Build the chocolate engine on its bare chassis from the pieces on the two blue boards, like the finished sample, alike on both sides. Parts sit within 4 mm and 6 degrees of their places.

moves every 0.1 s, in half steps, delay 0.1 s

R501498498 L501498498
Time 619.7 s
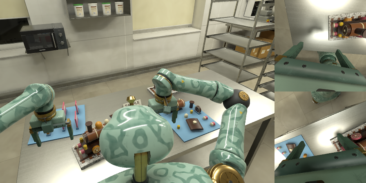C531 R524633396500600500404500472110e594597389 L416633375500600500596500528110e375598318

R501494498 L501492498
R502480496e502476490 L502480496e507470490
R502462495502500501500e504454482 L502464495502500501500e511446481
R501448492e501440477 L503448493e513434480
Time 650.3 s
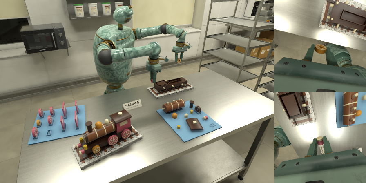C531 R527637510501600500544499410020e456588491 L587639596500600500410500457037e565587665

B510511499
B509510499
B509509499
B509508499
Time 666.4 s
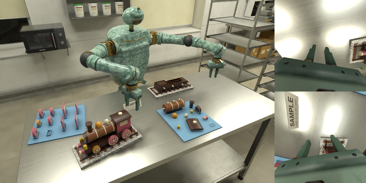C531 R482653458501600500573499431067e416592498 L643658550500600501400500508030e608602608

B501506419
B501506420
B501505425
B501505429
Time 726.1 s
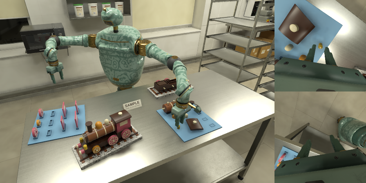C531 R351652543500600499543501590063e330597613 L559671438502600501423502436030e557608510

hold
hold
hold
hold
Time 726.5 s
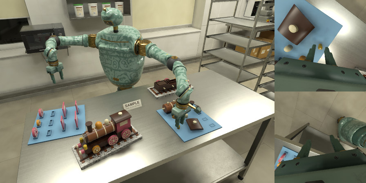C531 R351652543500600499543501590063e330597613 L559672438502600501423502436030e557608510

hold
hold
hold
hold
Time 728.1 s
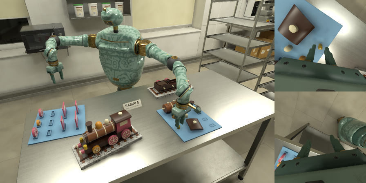C531 R351652543500600499543501590063e330597613 L559672438502600501423502436030e557608510

hold
hold
hold
hold
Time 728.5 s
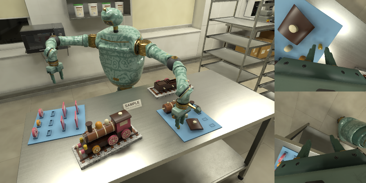C531 R351652543500600499543501590063e330597613 L559672438502600501423502436030e557608510

hold
hold
hold
L499508502
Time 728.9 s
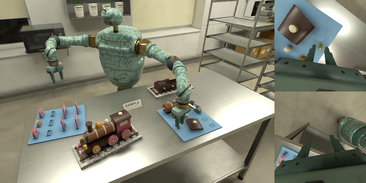C531 R351652543500600499543501590063e330597613 L559672438502600501423502436030e557608510

L499518502
L499524502
L500526500
L500520500
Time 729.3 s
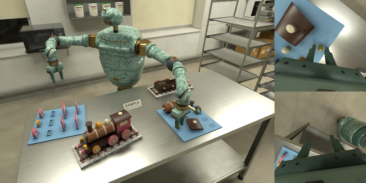C531 R351652543500600499543501590063e330597613 L559676438502600501423502436030e556610509

L500510500
L501504503
hold
hold
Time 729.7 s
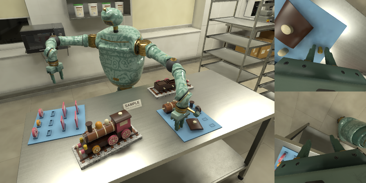C531 R351652543500600499543501590063e330597613 L559678438502600501423502436030e556610509

L500498500
L500498500499500502481
hold
L500500500500500500500
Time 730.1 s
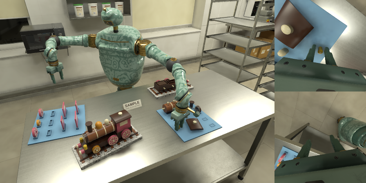C531 R351652543500600499543501590063e330597613 L559678438501600500423501436015e556610509

hold
L499494502
L501484503
L502466501
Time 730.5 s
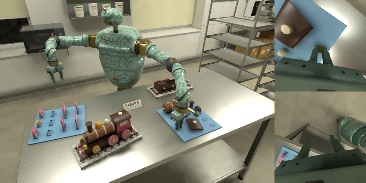C531 R351652543500600499543501590063e330597613 L559678438501600500423501436015e557610510

L499446502
L490442509
L476452520500502500500
L456466535502504501500
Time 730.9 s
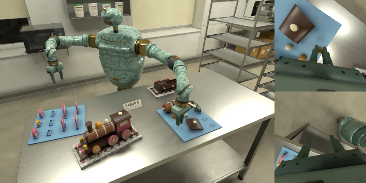C531 R351652543500600499543501590063e330597613 L557667439501600500423501436015e561606512

L437476553502504501500
L424482563502504501500
L418482567502504501500
L416482568502504501500
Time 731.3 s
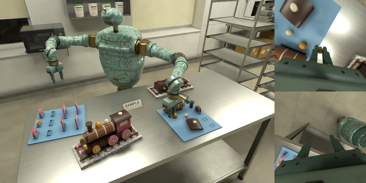C531 R351652543500600499543501590063e330597613 L544662450502600500421501439015e568604518

L413484569502504501500e512490512
L415484570502504501500e508488508
L416482568501506503500
L417482566
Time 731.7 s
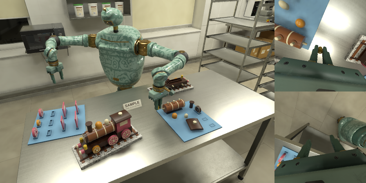C531 R351652543500600499543501590063e330597613 L526659464502600499419501441015e570602520

L417482566502504501500
L422484564502504501500
L432486555502504501500
L448488543502504501500
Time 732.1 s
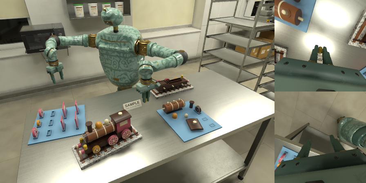C531 R351652543500600499543501590063e330597613 L509655477501600499417500444015e567601518

L464492528
L480496515
hold
hold
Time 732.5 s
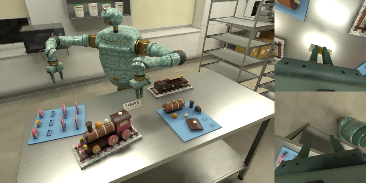C531 R351652543500600499543501590063e330597613 L502654482501600500417501445015e565600516

hold
hold
hold
hold
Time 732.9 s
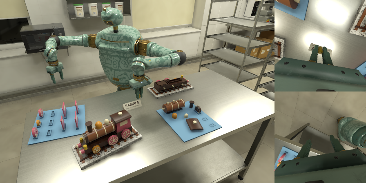C531 R351652543500600499543501590063e330597613 L502654482501600500417501445015e565600516

hold
B502497506
B505492517
B508487531
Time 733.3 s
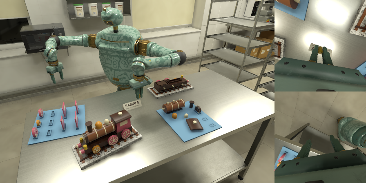C531 R351652541500600499542501591063e328597610 L503654483501600500417500444015e566600518

B512481542
B515477552
B517473561
B519471568
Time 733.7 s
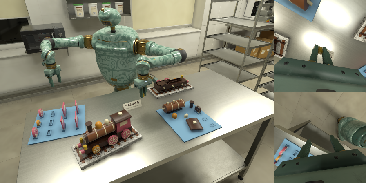C531 R353652525500600499529501596063e320597587 L511654487501600500426501433015e569600532

B522468573
B523467576
B523466579
B523467577
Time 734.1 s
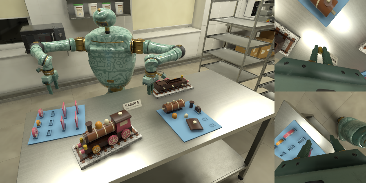C531 R361652499500600499507501600063e316597552 L523654496501600500442501419015e571600553

B522468575
B520471567
B517473561
B515477552
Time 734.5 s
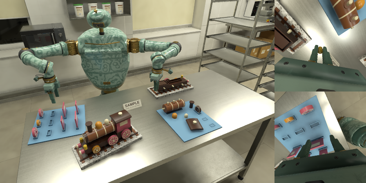C531 R374652476500600499486501599063e318597519 L533654508501600500461500408015e567600573

B511482541
B508487529
B505492517
hold
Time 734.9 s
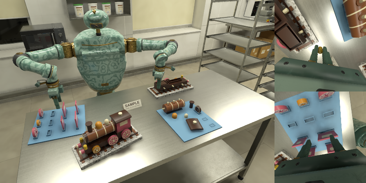C531 R383652465501600500475501597063e321597504 L537654515501600500471501404015e564600582

hold
hold
hold
hold
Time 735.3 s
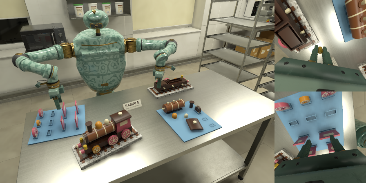C531 R383652465501600499474501597063e321597504 L537654515501600500472501404015e564600582

hold
hold
hold
hold
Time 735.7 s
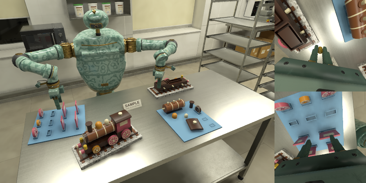C531 R383652464501600499474501597063e321597504 L537654515501600500472501404015e564600582

R492500492500500500504
R483502479
R470508459
R459512439
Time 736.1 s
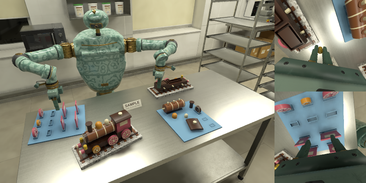C531 R380653461501600500474501597067e321597504 L537654515501600500472501404015e564600582

R447514422500498500500
R440516413
R436516407
R438518407
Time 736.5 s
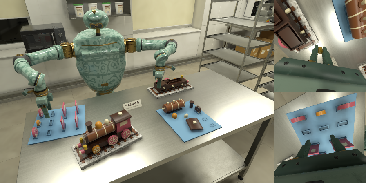C531 R369656444501600500474500596067e326598501 L537654515501600500472501404015e564600582

R444518419497498501500
R455520434
R472522459
R486524481
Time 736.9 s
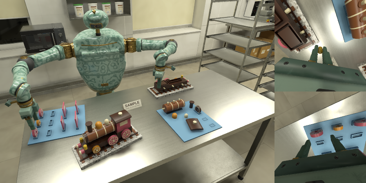C531 R359661428501600500473500596067e334601496 L537654515501600500472501404015e564600582

R496514494
hold
R500498500
hold
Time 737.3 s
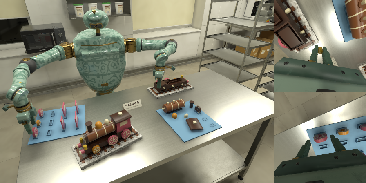C531 R358663427501600500473501596067e335602496 L537654515501600500472501404015e564600582

hold
hold
hold
hold
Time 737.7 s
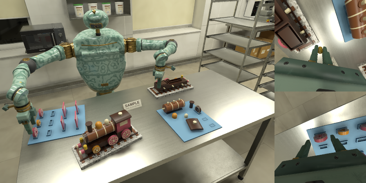C531 R358663427501600499473501596067e334602496 L537654515501600500472501404015e564600582

hold
hold
hold
hold
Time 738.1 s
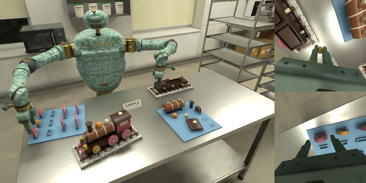C531 R358663427501600499473501596067e334602496 L537654515501600500472501404015e564600582

hold
hold
hold
hold
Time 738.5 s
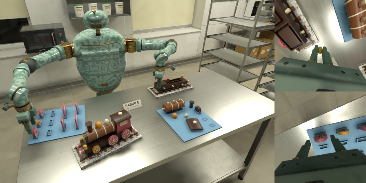C531 R358663427501600499473501596067e334602496 L537654515501600500472501404015e564600582

hold
hold
hold
hold
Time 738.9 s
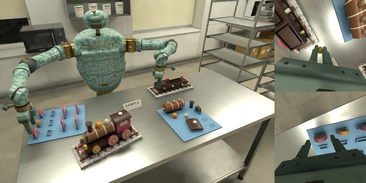C531 R358663427501600499473501596067e334602496 L537654515501600500472501404015e564600582

hold
hold
hold
hold
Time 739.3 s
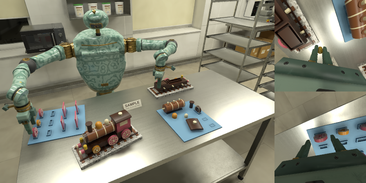C531 R358663427501600499473501596067e334602496 L537654515501600500472501404015e564600582

hold
hold
hold
hold
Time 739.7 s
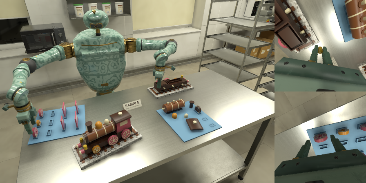C531 R358663427501600499473501596067e334602496 L537654515501600500472501404015e564600582

hold
hold
hold
hold
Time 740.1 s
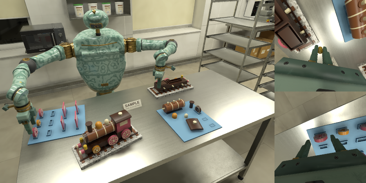C531 R358663427501600499473501596067e334602496 L537654515501600500472501404015e564600582

R500512500
R500528500
R500540500
R499542502
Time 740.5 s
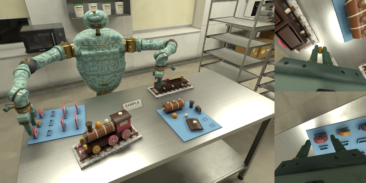C531 R358667427501600499473501596067e335605495 L537654515501600500472501404015e564600582

R499532502
R500518500
R500508500
hold
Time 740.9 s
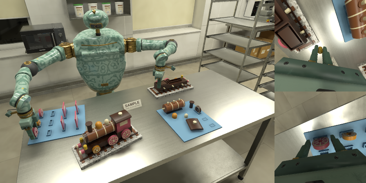C531 R358674426501600500473501596067e336607495 L537654515501600500472501404015e564600582

hold
R501498503500500500481
hold
hold
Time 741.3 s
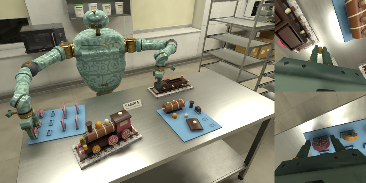C531 R358674427501600500473501596052e336607495 L537654515501600500472501404015e564600582

hold
hold
R500488500
R500474500
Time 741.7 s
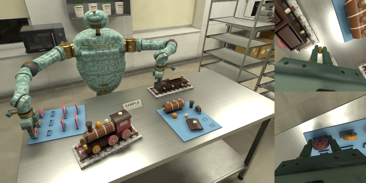C531 R358674427501600500473501596052e336607495 L537654515501600500472501404015e564600582

R499454502
R504438506500496500500
R523442517500490500500
R545452526500482500500
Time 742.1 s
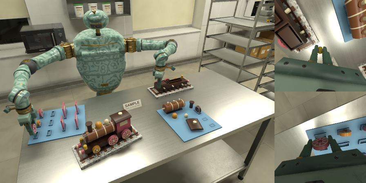C531 R359663427501600499471501596052e334601496 L537654515501600500472501404015e564600582

R566462538500472500500
R582464547500466500500
R588466554500464500500
R592468555503462499500
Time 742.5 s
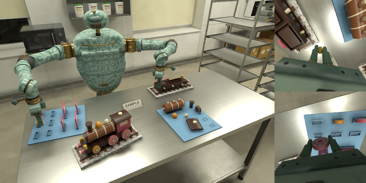C531 R374655436500600498452502587052e333597497 L537654515501600500472501404015e564600582

R594476554503462499500
R598484556500460500500
R596492555500460500500
R595496557501460498500
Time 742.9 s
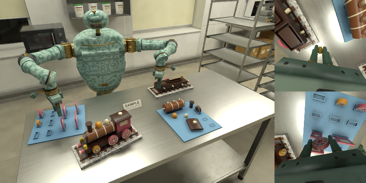C531 R394651448500600498428501570052e339594494 L537654515501600500472501404015e564600582

R593500556501462498500
R596504555500462500500
R594508554500462500500
R594512554500460500500
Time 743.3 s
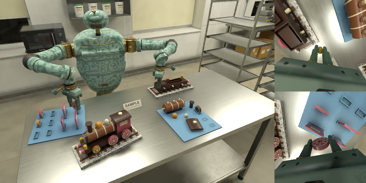C531 R414651459500600499412501547052e350594490 L537654515501600500472501404015e564600582

R596514555501460498500
R596514555501460498500
R593514556501460498500
R593516556498462499500
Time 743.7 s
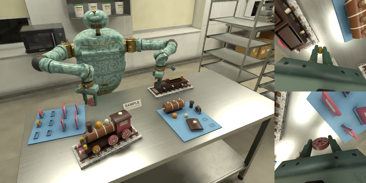C531 R434655471500600499402501518052e366595488 L537654515501600500472501404015e564600582

R594516554498462499500
R592514553500462500500
R582512547501466498500
R569510541499472497500
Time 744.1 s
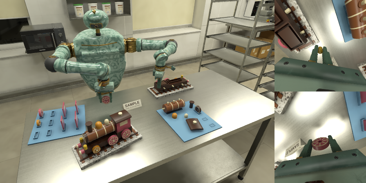C531 R454658483500600499400500490052e384597489 L537654515501600500472501404015e564600582

R546506529499480497500
R530504517500488500500
R512502507500494500500
R503500503
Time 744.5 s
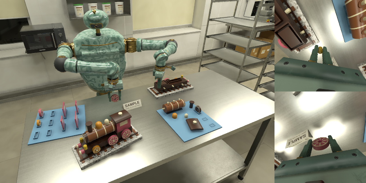C531 R463660488501600499403501477052e391598491 L537654515501600500472501404015e564600582

hold
hold
B500502501
B499508504
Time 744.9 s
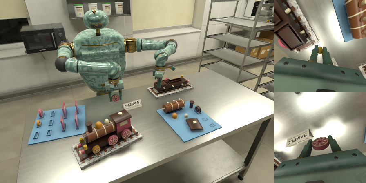C531 R464660488501600499403501477052e391598491 L537654515501600500472501404015e565600582

B498517508
B497526512
B497533516
B496540519
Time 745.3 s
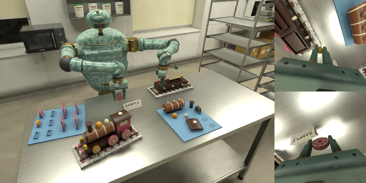C531 R474660492501600499403501474052e404598493 L547654521501600500474501403015e575600590

B495546522
B494548523
B494551524
B494551524
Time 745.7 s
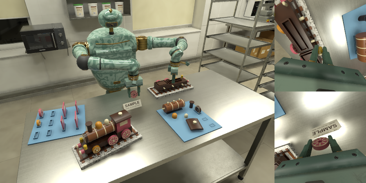C531 R500660503501600499405501468052e431598499 L571654536501600500481501402015e594600608

B495549524
B495546522
B495542520
B496536517
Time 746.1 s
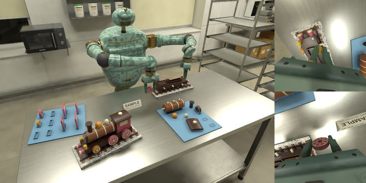C531 R526660515501600499408501461052e457598507 L595654554501600500488500401015e612600626

B497528514
B498520510
B499512506
hold
